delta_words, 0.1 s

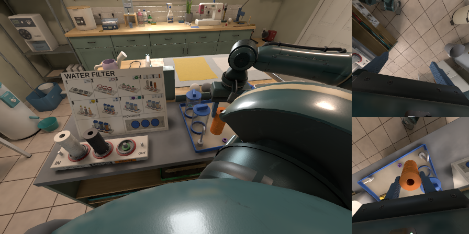R 168 336 344, 0 100 1, -100 0 5, 49. L -509 197 -164, 0 100 0, -71 0 -71, 110. Base. Head -45 46. Camera 1403, 0 72 70, 100 0 0

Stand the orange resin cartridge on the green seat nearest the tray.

R left 16 up 46 near 2 tipaway 0 close 7 L right 0 E500500
